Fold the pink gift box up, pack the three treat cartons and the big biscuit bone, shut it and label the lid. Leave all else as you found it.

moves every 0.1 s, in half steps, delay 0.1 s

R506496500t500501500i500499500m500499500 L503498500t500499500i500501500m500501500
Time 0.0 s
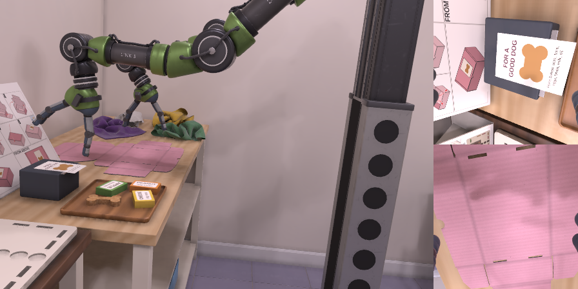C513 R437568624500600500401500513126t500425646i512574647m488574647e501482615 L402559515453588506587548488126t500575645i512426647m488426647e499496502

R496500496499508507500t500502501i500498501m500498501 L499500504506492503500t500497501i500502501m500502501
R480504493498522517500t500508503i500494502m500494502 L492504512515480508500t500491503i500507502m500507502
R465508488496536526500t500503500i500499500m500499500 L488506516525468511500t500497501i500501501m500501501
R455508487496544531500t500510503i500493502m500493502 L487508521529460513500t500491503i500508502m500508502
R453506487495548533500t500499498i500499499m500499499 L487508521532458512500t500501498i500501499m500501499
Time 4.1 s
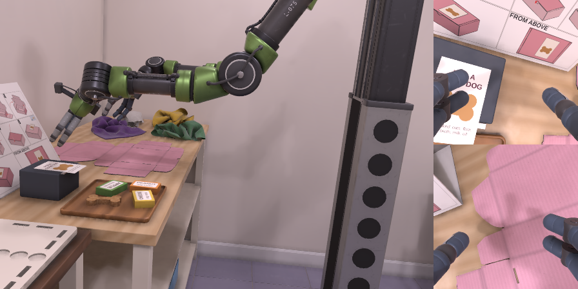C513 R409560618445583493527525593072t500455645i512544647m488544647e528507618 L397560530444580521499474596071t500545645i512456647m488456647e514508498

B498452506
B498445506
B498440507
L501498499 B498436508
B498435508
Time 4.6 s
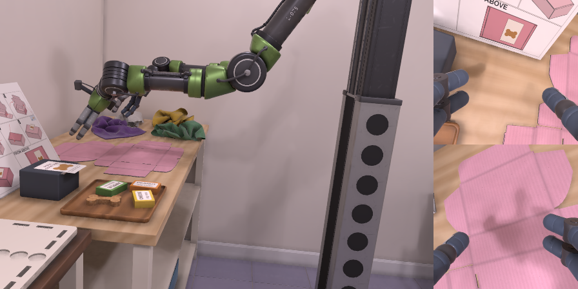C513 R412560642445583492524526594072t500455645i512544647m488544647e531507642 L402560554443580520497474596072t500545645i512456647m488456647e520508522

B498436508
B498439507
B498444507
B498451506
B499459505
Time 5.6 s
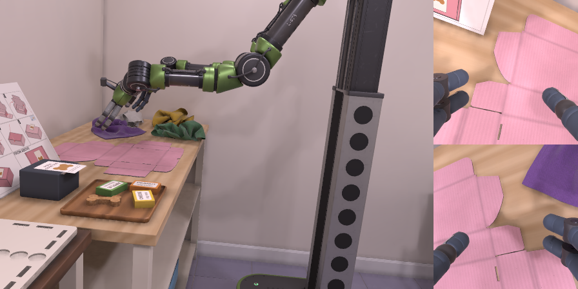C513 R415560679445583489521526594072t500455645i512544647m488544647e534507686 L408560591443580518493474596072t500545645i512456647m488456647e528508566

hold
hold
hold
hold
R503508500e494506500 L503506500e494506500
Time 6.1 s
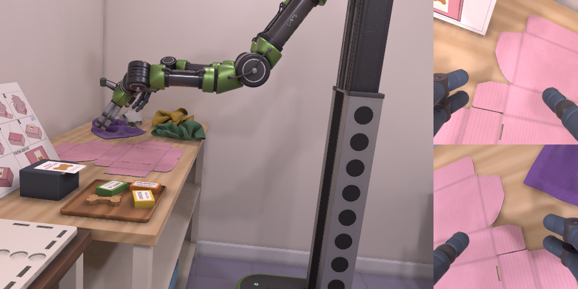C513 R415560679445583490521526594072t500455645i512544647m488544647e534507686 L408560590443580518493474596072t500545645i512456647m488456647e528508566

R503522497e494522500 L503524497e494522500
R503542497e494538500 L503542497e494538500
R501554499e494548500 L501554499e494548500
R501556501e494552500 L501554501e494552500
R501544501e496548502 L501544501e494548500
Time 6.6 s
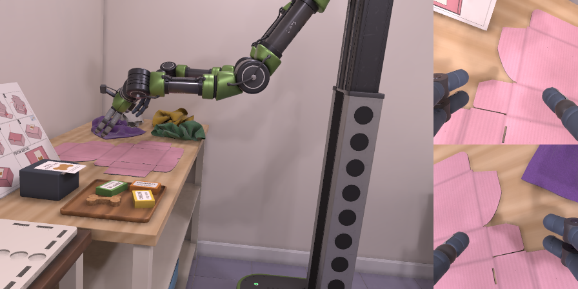C513 R415566679445583490521526594072t500455645i512544647m488544647e534512686 L408566590443580518493474596072t500545645i512456647m488456647e528513566

R503526500
L503510500
hold
hold
R503500500 L503500500
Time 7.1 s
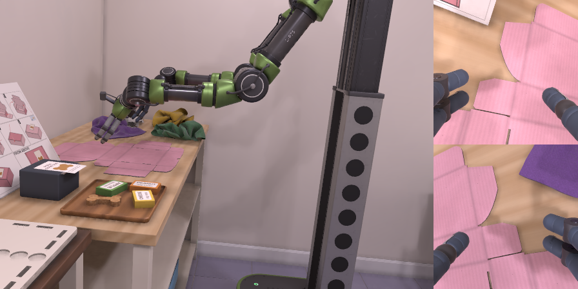C513 R415571679445583490521526594072t500455645i512544647m488544647e534518686 L408571590443580518493474596072t500545645i512456647m488456647e528519566

hold
hold
R501514496t500501500i500499500m500499500 L501516496t500499500i500501500m500501500
R498532490500500497500t500506500i500496500m500496500 L500532492500500497500t500494500i500504500m500504500
R496546486t500503500 L499546489t500497500i500503500m500503500
R495550485501500496500t500506500i500495500m500495500 L497550489500500494500t500494500i500505500m500505500
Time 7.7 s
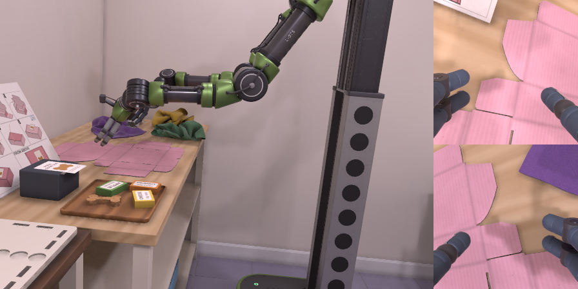C513 R414574678446583489521526594067t500458645i512542647m488542647e533518686 L408574590443580518493474596067t500542645i512458647m488458647e527519566

R498550485500500494500t500514498i500488499m500488499 L498550490t500486498i500512499m500512499
R498546487t500505500i500495500m500495500 L500546492498500496500t500495500i500505500m500505500
R501542490498500496500t500505500i500495500m500495500 L503544494498500496500t500497500i500503500m500503500
R502542491500500497500t500499501 L503540494498500496500t500501501
R503538494500500497500t500503500i500498500m500498500 L503538497i500502500m500502500
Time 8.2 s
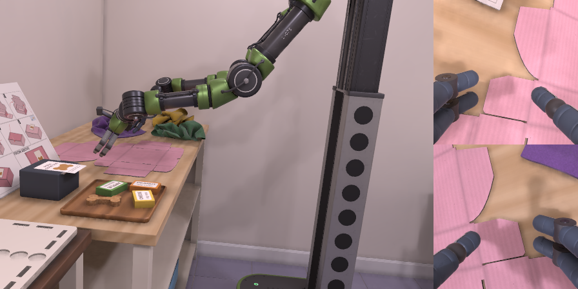C513 R413584675448585489522525594050t500467645i512534646m488534646e528515686 L407584588446582517492475596051t500534645i512466647m488466647e522516565

R503540494t500502500i500497500m500497500 L504538498500500497500t500497500i500504500m500504500
R503538497t500504500i500497500m500497500 L503538500i500503500m500503500
R505536497t500510498i500492499m500492499 L506536500t500490498i500508499m500508499
R508528497t500501500i500499500m500499500 L507528504t500499500i500501500m500501500
R511518494t500508498i500493499m500493499 L513520506t500491498i500508498m500508498
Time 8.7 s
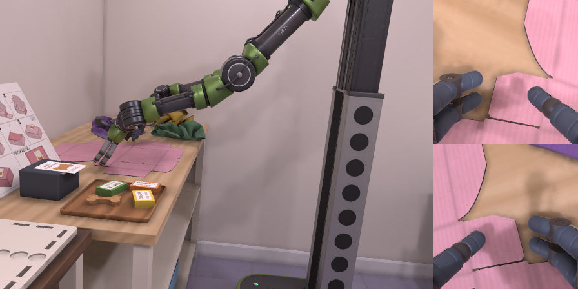C513 R413592674449586489522525594037t500474644i512528646m488528646e523511686 L408592588447583517492475596040t500528645i512471646m488471646e517512565

R522510488501500499500t500497501i500500501m500500501 L522510512t500501501i500500501m500500501
R532504483 L533504514t500495499i500504499m500504499
R549502485500500497500 L552502511501500496500t500504501i500498501m500498501
R566502489500500494500i500501500m500503501 L570502509500500492500t500503501m500497501
R593502495500498492500 L596502503499498489500
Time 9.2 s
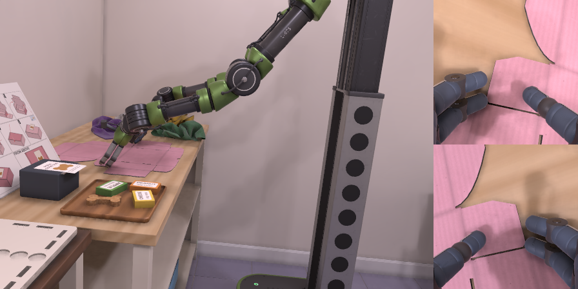C513 R418594672450586490522524594038t500472645i512527647m488526646e527514685 L413594590448583517492475596035t500526645i512474646m488475646e521515565

R617502498499498489500 L622502502501498484500m500496501
R637502497498498487500m500504501 L640504500499498483500m500496501
R644502498498498487500 L649504499500498482500m500495502
R637504497498498487500 L643504499500498482500
R625504499498498487500m500504501 L630504499500498482500m500495502
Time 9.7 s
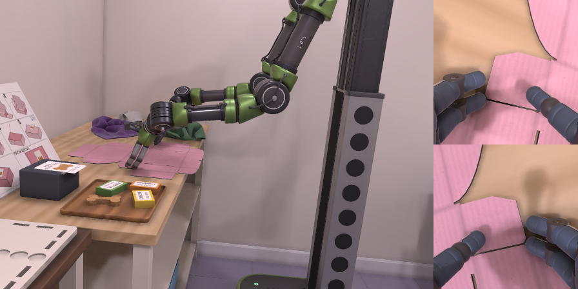C513 R441594671456589489522523595039t500471645i512528647m488527647e550526682 L436594589456588516488477597039t500529646i512472647m488474646e544527566

R598504499499500489500 L603504499499498486500m500495501
R571504499500500492500m500504501 L574506499499500489500
R542504498500500494500 L545506500m500495501
R525498499m500505501 L524502500
R511476499 L511482499m500495501
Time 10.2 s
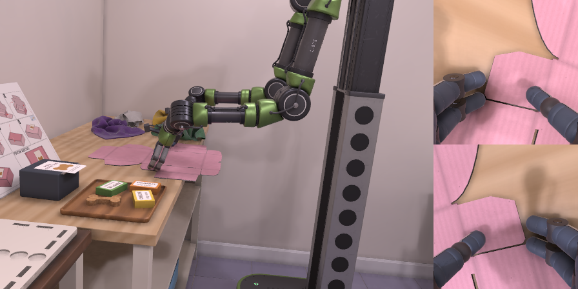C513 R457594671461591488523522595039t500471645i512528647m488527647e566531681 L453594589462591515486478597039t500529646i512472647m488473647e560531567

R510452498501496499500t500498500i500502500m500507500 L507460504m500498501
R537444485511480502500m500504500 L513448525504506498500t500496499i500503499m500503499
R579454466524462506500t500496500i500504500 L524452554508514500500t500491498i500506499m500509498
R625474445537442509500m500499500 L541472583513522498500t500497500i500503500m500505499
R651488431546430515500t500495500i500505500m500502500 L551488599516528501500t500497500i500503500m500504500
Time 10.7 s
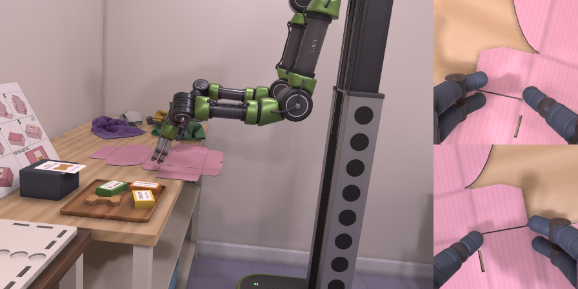C513 R464587668462592490512515598046t500469645i512530647m488533647e571532679 L455587594464591519490476597031t500523644i512476646m488475646e563532567

R667498425550422516500 L555500609517530499500t500490497i500509498m500509498
R673502424552418514500t500496500i500504500m500503499 L556506612517532499500t500497501i500504501m500504501
R673502424552418514500t500497500i500503500m500503500 L554508610517530499500t500498501i500503501m500503501
R669506426550418513500t500497500i500503500m500503500 L552512603516528501500t500500501i500501500m500501500
R646520427547422513500 L541526580513522501500t500491497i500507498m500508498
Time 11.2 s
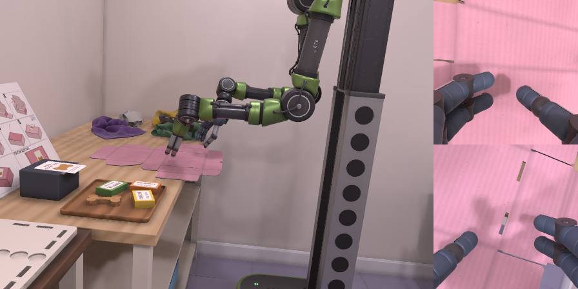C513 R496586653455589500461480590055t500463645i512536647m488536647e598531679 L466587615470589535509466594021t500519645i512481647m488481647e565532569

R617538430544428510500t500498500i500502500 L528542552508516500500t500498499i500502499m500502499
R577560432540434509500 L516554527t500495499i500504499m500504499
R545572438534442507500 L506558511t500505502i500498501m500497501
R505560453523458504500 L503544503
R473536470514474502500 Lm500494503
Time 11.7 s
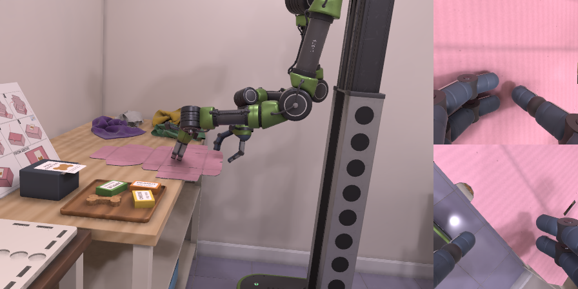C513 R515595640448585503429454553059t500461645i512537647m488537647e606529690 L470595624473587542517462591012t500516644i512484645m488490643e564532570

R451514486 Lm500489506
R443502495 Li500497501m500485507
R455498500 Lm500482508
Li500496502m500480509
Li500495502m500477509
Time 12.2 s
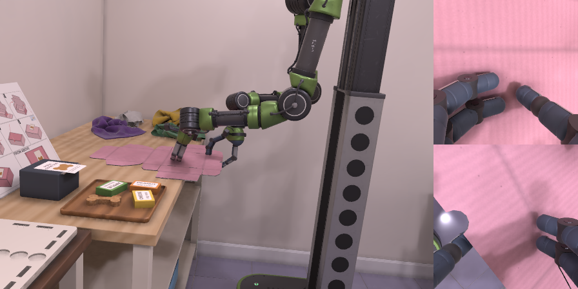C513 R506598637447585502425452545059t500461645i512537647m488537647e597531686 L470596624473587542517462591013t500519645i512485645m488493641e563531570

Lm500475510
R499498501 Li500494502m500473510
Lm500471510
Lm500469509
Lm500468509
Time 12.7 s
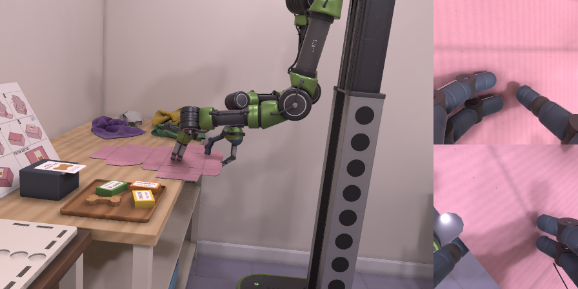C513 R506598638447585502425452546059t500461645i512537647m488537647e597531685 L470595624473587542517462591015t500519645i512482647m488491643e563531570

R497500500 Lm500466508
R494502500 Lm500465508
Lm500464508
Lm500462508
Lm500461507
Lm500460507
Lm500459507
Li500498501m500458507
R496492499500502497500 Lm500458506
R487474499497504492500 Li500499500m500457506
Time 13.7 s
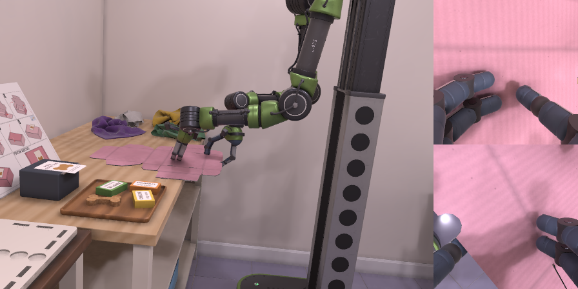C513 R505598638447585502425452546059t500461645i512537647m488537647e596531685 L470595625474587542517462591017t500519645i512481647m488489644e563532570

R479452500494508489500 Lm500456506
R468434503491514492500 Lm500455505
R454428507488520495500t500503501 Li500501500m500454505
R438430509486526498500 Lm500454505
R426442514482534500500t500506500 Li500502499m500454505
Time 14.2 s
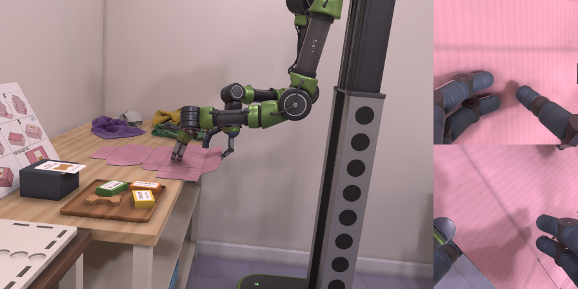C513 R503590638451587502426457552063t500457645i512537647m488537647e594532683 L470595625473587542517462591018t500519645i512480647m488488644e563532570

R419466518476546497500t500507500 Lm500454505
R418488523471554496500t500508499 Lm500453505
R423510525471558493500t500509499
R438520525474552493500t500510499 Lm500452504
R457518518483536495500
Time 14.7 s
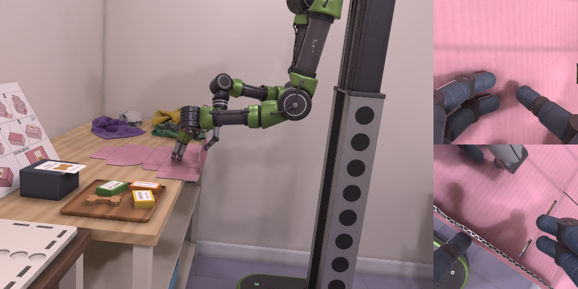C513 R489584642454589502443469576062t500458646i512537647m488537647e586532679 L470595625473587542517461591017t500519645i512482646m488488644e563532570

R474506514486524495500t500503500i500499500m500499500 Lm500451504
R477486520480518493500t500501500
R469472534470522486500t500502500 L504518496
R456468549458526478500t500507499i500496499m500496499 L503494494m500451504
R440476567449530470500t500513498i500492499m500491499 L503470484
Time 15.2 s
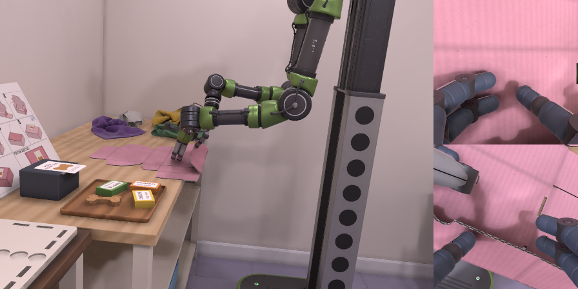C513 R483583645460591497458485589058t500462645i512537647m488537647e582532678 L470595625473587542517462591017t500519645i512482646m488487644e563532570

R420492586439532464500t500520495i500485497m500485497 L508456459499500501500
R403506601433534461500t500517496i500486498m500486498 L515458427496498504500m500464501
R395514610430534461500t500495502i500501501m500502501 L525472388493498507500m500480499
R398518610431534463500t500490504i500505502m500505502 L534482361490496508500m500506501
R412520598439530466500 L540488345489496509500m500531500
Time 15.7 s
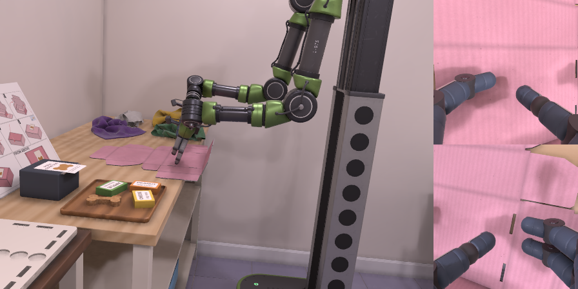C513 R468583661478591465480530593026t500480642i512523645m488523645e561530681 L471588616472587540517463591039t500519645i512482646m488443648e569532568

R427524585450526471500t500496501 L541494341488496508500m500536498
R449534557465520479500m500501500 L547502352m500528497
R472546528 L555514370496498499500
R490542508493506493500 L562524395504500493500m500507499
L565532421508502488500
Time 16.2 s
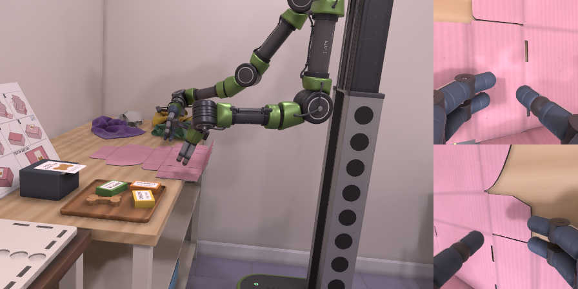C513 R453588676486578439502561579042t500470645i512529646m488529646e535517696 L479587587468588535517469594021t500519645i512482646m488479647e578532568

L551526449507504490500
R503504500 L533516473
hold
hold
hold
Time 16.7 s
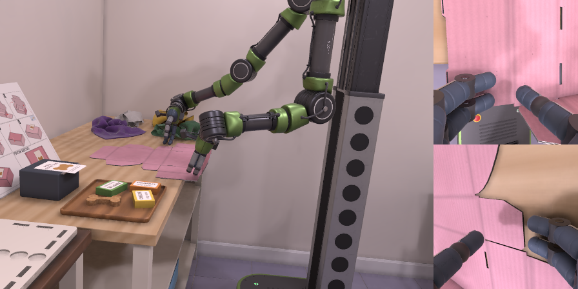C513 R453592676486578439504562578042t500470645i512529646m488529646e531514697 L488592577473588539516465592020t500519645i512482646m488482647e579532569

hold
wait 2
R504498498 L501500499
R505496497 L501502499
hold
R505498497
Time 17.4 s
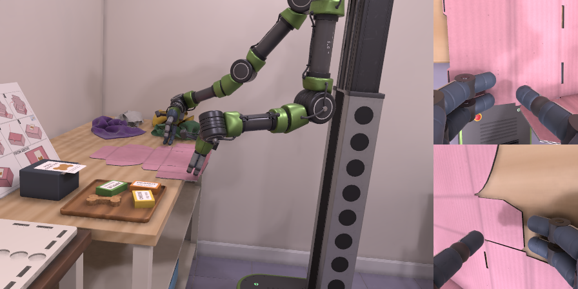C513 R453592676486578439504562579042t500470645i512529646m488529646e531515697 L488592576473588538516465592020t500519645i512482646m488482647e579532569

R504498498 L501500499
hold
hold
hold
R503498497 L501508499
R503500494 L503516500
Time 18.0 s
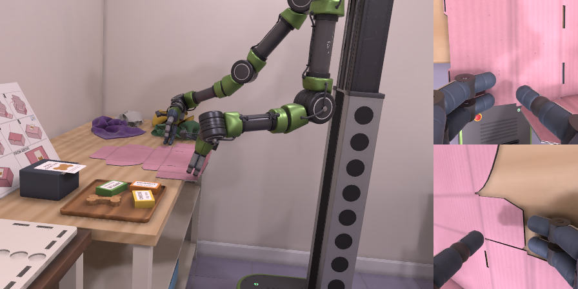C513 R454592675486578439504562578042t500470645i512529646m488529646e532515697 L488592576473588538516465592020t500519645i512482646m488482647e579532569

R502500491 L503522500
R502502489 L503524500
R501500474 L503520500
R501500460 Lm500498500
R500498449 Lm500498501
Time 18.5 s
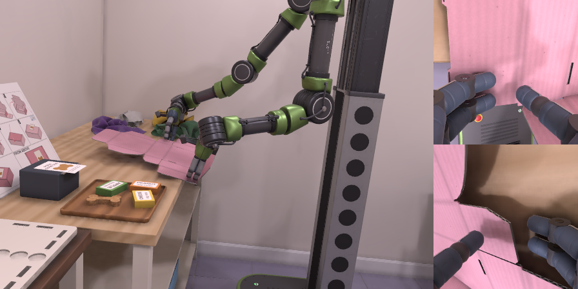C513 R454592673486578439504562578042t500470645i512529646m488529646e532516696 L488596576473588538516465592019t500519645i512482646m488483646e578532569

R500498449 L503498500
R501498460 L501476501
L496456507m500497501
L472446528496498507500m500497501
R501498496499500501500 L451450558492496512500
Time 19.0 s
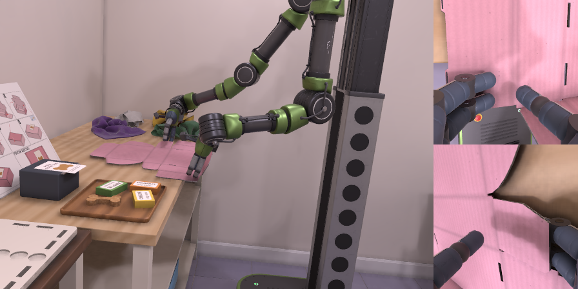C513 R453592665487578439504562579042t500470645i512529646m488529646e535518692 L487593577473588538516465592020t500519645i512482646m488482647e579532569

R501498499 L443466599492496512500m500501500
L449478632
L462490656502500504500
L475498668506502500500
L485502667507502498500
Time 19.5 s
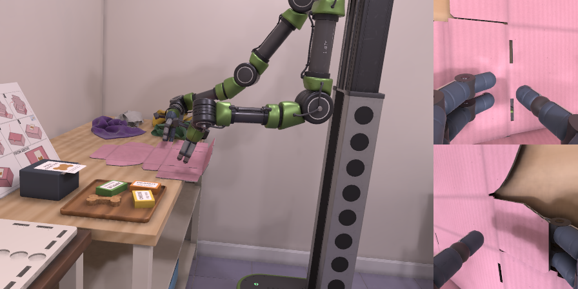C513 R453592665486578439504562578042t500470645i512529646m488529646e535518692 L477587598468588534516470594020t500519645i512482646m488482647e578532568

Ri500499501 L491506656508502497500
L495516628
L497530596507502498500
Ri500499500 L501546565
R501496499503498500500i500498499 L501554541
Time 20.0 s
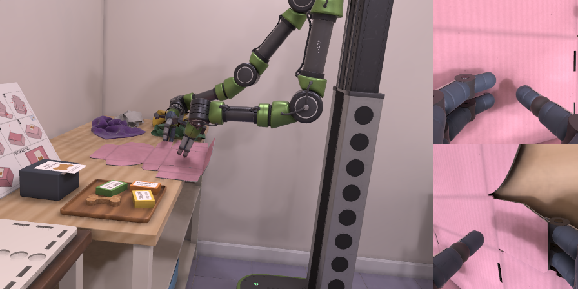C513 R453592665486578439504562578042t500470645i512529647m488529646e535518692 L475591625470588538517466592020t500519645i512482646m488482647e573532568

R504490493517492499500t500504500i500495499m500497500 L503542521
R503484484534484495500t500507498i500493498m500495499 L503526508
R501478472549484490500t500511497i500490497m500491498 Lm500493503
R498474460559488486500t500499500i500499500m500499500 L506516503m500490504
R497474446564498485500 Lm500488505
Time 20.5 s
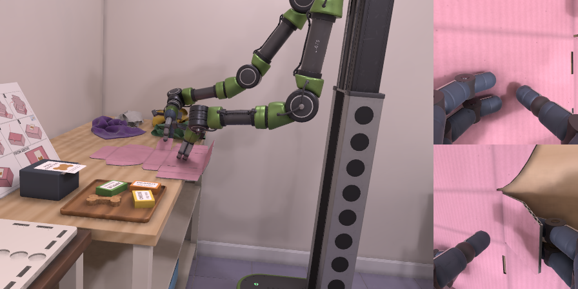C513 R454590663493588453499547588029t500478643i512524646m488524645e536519688 L475595628470587539517465592016t500519645i512482646m488490643e570532569

R495474437563504487500i500503501 Lm500487506
R495484428556508491500m500502501 Lm500485507
R495494425547508496500 Lm500484507
R496512427537506498500 Lm500482507
R498526431527502500500 Lm500481507
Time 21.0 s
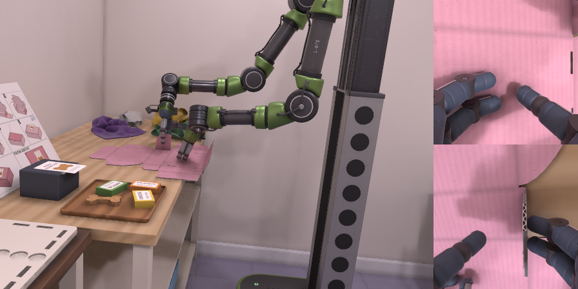C513 R453588651500600490504510599039t500472645i512528647m488528647e539522677 L475595629470587539517465592016t500519645i512482646m488489643e569532569

R497540441t500503500i500497499m500496499 Lm500479508
R498546455507500501500t500505499i500495499m500494498 Lm500478508
R498538472 Lm500476508
R501520487t500504499i500495499m500495499 Lm500475508
R500492508500500500500t500504499i500495499m500496499 Lm500474508
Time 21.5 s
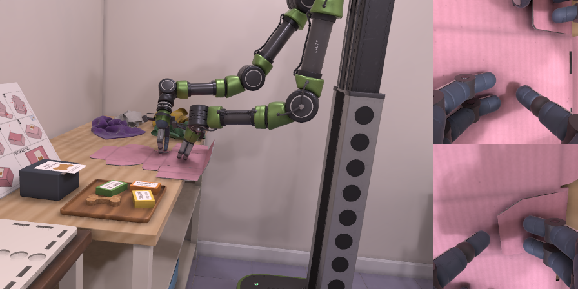C513 R452595641500600500505500600031t500476644i512525646m488524645e536520671 L475595629470587539517465592017t500519645i512482646m488488644e569532569

R501474523500500497500t500504499m500495499 Lm500473508
R500462535498500496500t500505499i500495499m500495499 Lm500471508
R502460542500500494500t500505499i500495500m500495500
R504466547t500505499i500495500m500495500 Lm500470508
R504474547t500501500i500498500m500498500 Lm500469507
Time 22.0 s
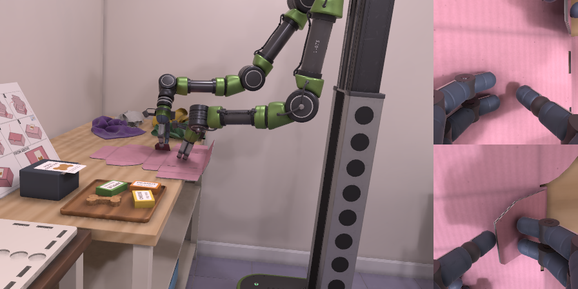C513 R452589646502600500505500600018t500483643i512518645m488518645e537520673 L475595629470587539517465592017t500519645i512482646m488488644e569532569

R502482545498500496500t500500501i500499500m500499500 Lm500468507
R502488540500500494500t500501500i500498500m500498500
R500494535t500499503i500499502m500499502 Lm500467507
R502498528t500500502i500499502
R501502523t500501502i500498501m500498501 Lm500466507
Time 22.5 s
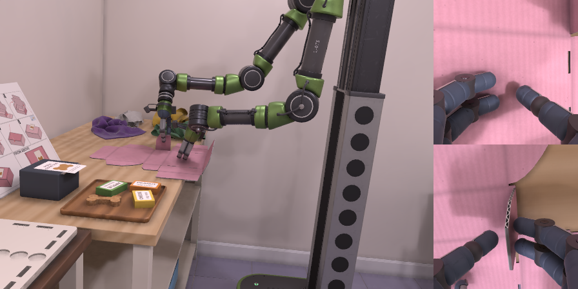C513 R453586654504600500505500600015t500484644i512516646m488515646e537520675 L475594629470587539517465592017t500519645i512482646m488487644e569532569

R501502517t500504500i500495500m500496500 Lm500465507
R501504514t500504500i500495500m500495500
R501504511t500505500i500495500m500496500 Lm500464506
Rt500504500i500495500m500495500 Lm500463506
R502500504t500504500i500495500m500495500
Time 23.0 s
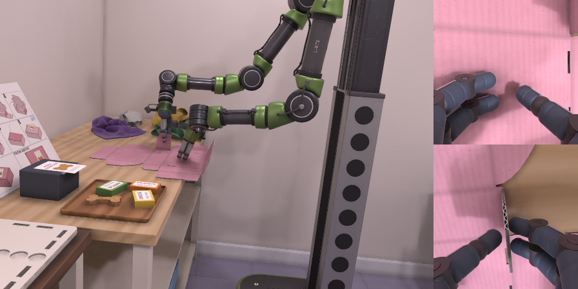C513 R453587657505600500505500600005t500488645i512511647m488511646e537520677 L475594629470587539517465592017t500519645i512482646m488487644e569532569

Rt500505500i500495500m500495500 Lm500463506
Rt500501500i500497500m500497500 Lm500462506
Rt500510495i500492496m500493496
Rt500519489i500485492m500486492
Rt500524485i500481489m500481490 Lm500461505
hold
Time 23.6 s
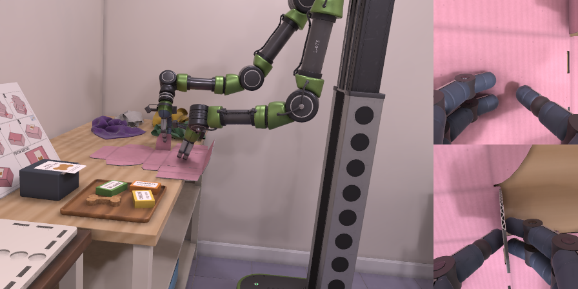C513 R453587658505600500505500600000t500492645i512507647m488507646e537520677 L475594629470587539517464592018t500519645i512482646m488486645e569532569

Ri500481490 Lm500460505
Rt500522487m500481490
R499498499
R496498499
hold
hold
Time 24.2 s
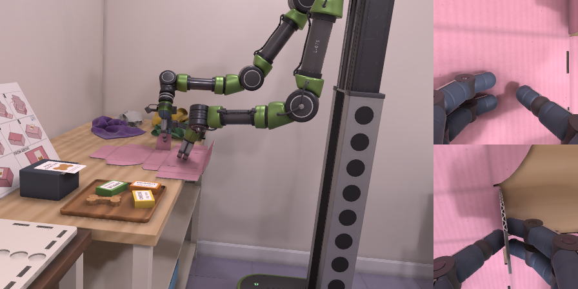C513 R453587658505600500505500600000t500493644i512507646m488507646e537520677 L475594629470587539517464592018t500519645i512482646m488485644e570532569

hold
R511492497500500506500
R525486496501500511500
R539482495501500517500
R546482493501502520500
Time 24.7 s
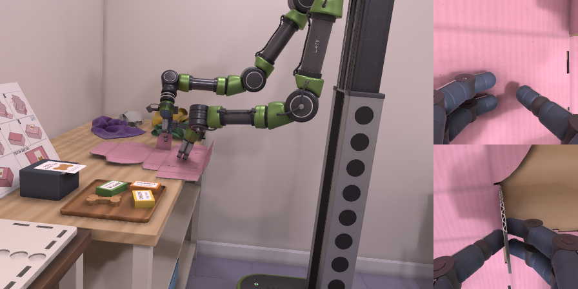C513 R455586657501600500505500600000t500493644i512507646m488507646e539522677 L475594629471587539517464592018t500519645i512482646m488486644e570532569

R552490493500504521500 Lm500460506
R556498491500508521500
R558506490498510520500 Lm500459506
R555514487498510520500
R550522486498512523500
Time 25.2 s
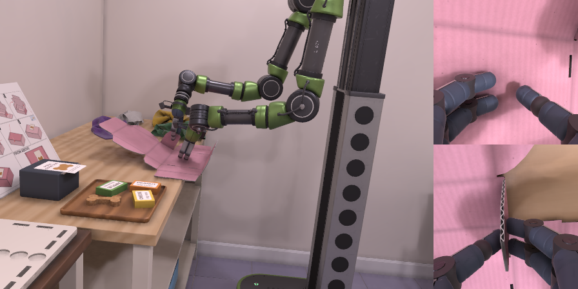C513 R463585657485599501510500600000t500493644i512507646m488507646e557529677 L476594629471587539517464592018t500519645i512482646m488486644e570532569

R547528486497514524500
R543538485496518526500
R536546484494518524500
R525556485495516520500
R514564488496512513500
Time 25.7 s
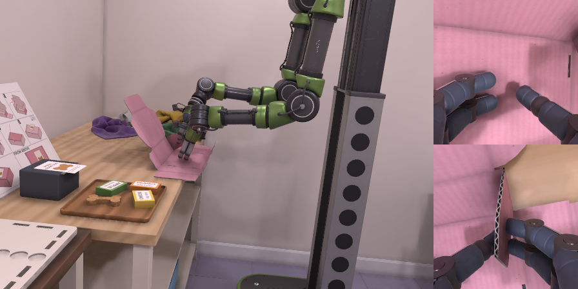C513 R469588654466594502520505598000t500492644i512507645m488507646e575532677 L476594629471587539517464592018t500519645i512482646m488485644e570532569

R504570493497508506500
R498570496
R494558500
hold
hold
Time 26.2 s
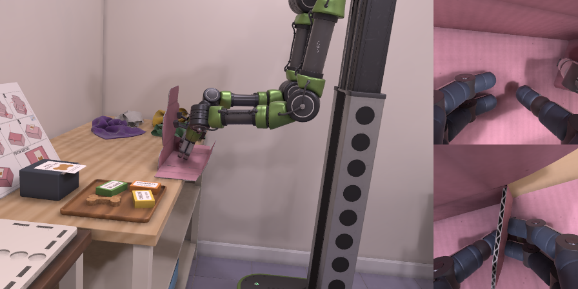C513 R471595653461592502524508597000t500492644i512508645m488503643e581532677 L476594630470587539517464592018t500519645i512482646m488484644e569532569

R492530500m500486494
hold
hold
R496530502 L505502483
R499532501 L511482467t500501500i500499500m500460505
L509472433500498497500
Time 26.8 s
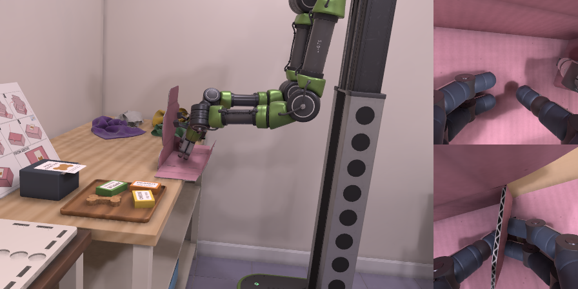C513 R471595653461592502524508597000t500492644i512508645m488503643e581532677 L476593629470587539517464592020t500519645i512482646m488481646e569532569

L502468402503496497500t500502500i500498500m500466501
L491466376504496496500m500478499
L479456362508494497500t500504500i500495500m500491497
L457440362513494498500t500495497i500502498m500519496
L438424369517496502500t500489495i500507497m500529496
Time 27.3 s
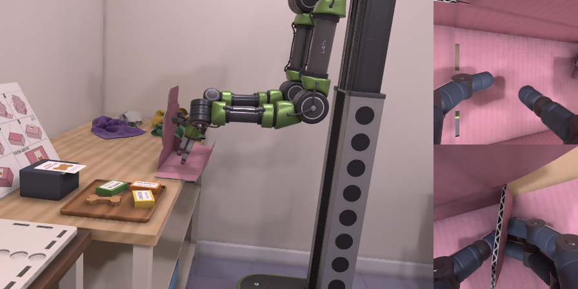C513 R471595653461592502524508597000t500492644i512508645m488503643e581532678 L476586609470586541514461591042t500522645i512479646m488447648e574532568

L426424388517496502500t500501501i500500501m500497499
L424432411516496503500m500494500
L423452442511494499500m500499500
L425470467507494498500m500512500
L437488478503496494500m500512500
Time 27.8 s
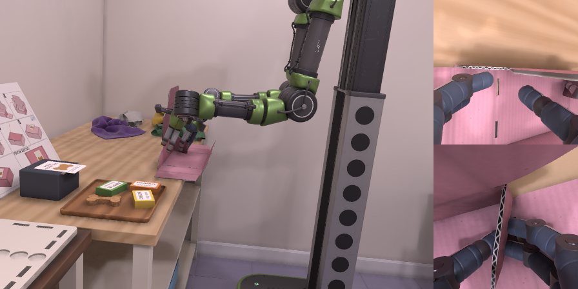C513 R471595653461592502524508597000t500492644i512508645m488503643e581532678 L462572590468581549512452587035t500521646i512479647m488460647e563532565

L452498473501496493500m500512500
L467508456499498486500m500512500
L474522442497498479500t500496498i500503499m500503499
L475550435498500469500t500501500i500499500m500505500
L474576436497500462500t500502500i500498500
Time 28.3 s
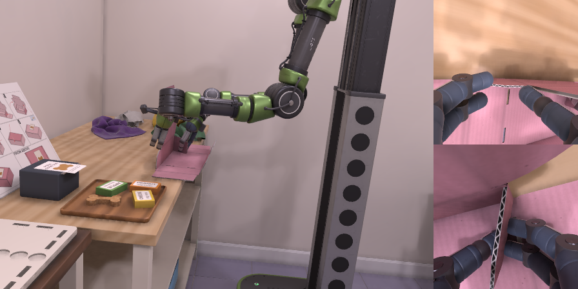C513 R471595653461592502525508597000t500491644i512508645m488503643e581532678 L455573583474583549506450587026t500521645i512480646m488475646e552529562

L478598456497500462500
L488604484497500465500
L505580521496500478500
L524548548494498489500t500503500i500497500m500497500
L548522546488498508500
